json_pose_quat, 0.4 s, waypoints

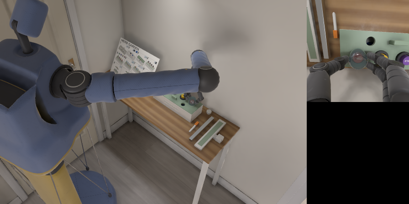R 733 -570 132, 1 0 -100, 27 96 1, 47, tips 0 -36 177, 15 34 178, -15 34 178. Base. Camera -536 -935 1441, 61 32 -72, 47 -88 0
{"arm": {"position": [0.733, -0.570, 0.132], "rotation": [0.005, 0.137, 0.990, 0.002], "gripper": 0.047, "thumb": [0.000, -0.036, 0.177], "index": [0.015, 0.034, 0.178], "middle": [-0.015, 0.034, 0.178]}, "base": [0.000, 0.000, 0.000]}

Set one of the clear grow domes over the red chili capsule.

{"arm": {"position": [0.733, -0.570, 0.131], "rotation": [0.004, 0.138, 0.990, 0.002], "gripper": 0.056, "thumb": [0.000, -0.041, 0.177], "index": [0.015, 0.039, 0.178], "middle": [-0.015, 0.040, 0.178]}}
